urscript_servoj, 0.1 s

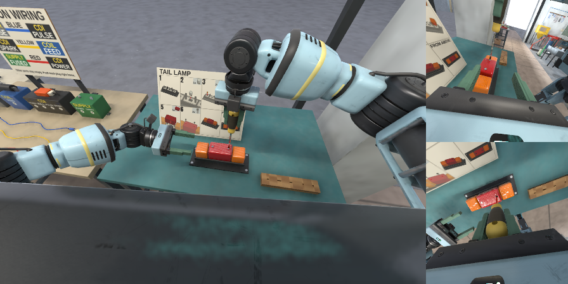R joints 94 17 -80 91 88 -99 88, 441 -37 251, 0 0 -100, -24 -97 0, 32. L joints 61 51 -82 92 -18 47 -108, 420 113 147, 0 -99 -16, -100 0 -1, 70. Torso joints 519. Base. Head 4 52. Camera 83 5 597, 62 4 -79, 6 -100 0
servoj([1.6447, 0.2958, -1.3964, 1.5969, 1.5290, -1.7298, 1.5350]) # right
rq_move(182) # right
servoj([1.0724, 0.8988, -1.4318, 1.6096, -0.3119, 0.8136, -1.8795]) # left
rq_move(94) # left
set_torso([0.519])
set_base([0.000, 0.000, 0.0000])
set_head([0.0635, 0.9069])

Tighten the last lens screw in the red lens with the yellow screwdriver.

servoj([1.6414, 0.2921, -1.4012, 1.5899, 1.5317, -1.7263, 2.0511]) # right
rq_move(201) # right
servoj([1.0724, 0.8983, -1.4319, 1.6088, -0.3118, 0.8140, -1.8795]) # left
